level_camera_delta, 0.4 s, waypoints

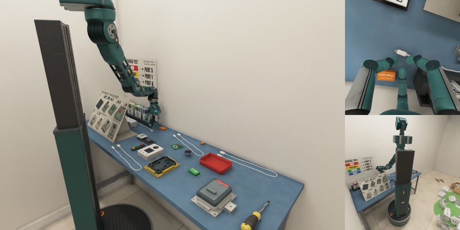R -143 537 1310, -10 99 -3, -47 -2 88, 19, tips 0 -18 152, 16 9 153, -15 9 153. Base. Camera 1404, 0 33 94, 100 0 0

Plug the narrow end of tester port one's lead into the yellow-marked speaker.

R492524490500499499499t500500500i500501499m499501499 B500500500
